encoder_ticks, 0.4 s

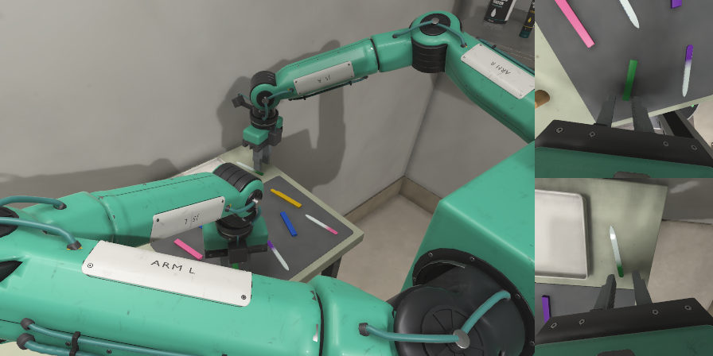R joints 101 9 -120 70 -69 68 35, 682 -22 33, 0 0 -100, 33 -94 0, 27. L joints 111 51 -125 131 -92 68 50, 427 228 40, -1 1 -100, -43 -90 0, 27. Torso joints 552. Camera 16 495 684, 60 -48 -64, -60 -80 5
3196,2147,683,2847,1263,2822,2448,27,3307,2632,624,3533,999,2822,2617,27,552

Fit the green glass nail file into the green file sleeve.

3192,2146,681,2852,1259,2816,2454,27,3296,2628,621,3533,986,2816,2625,27,552
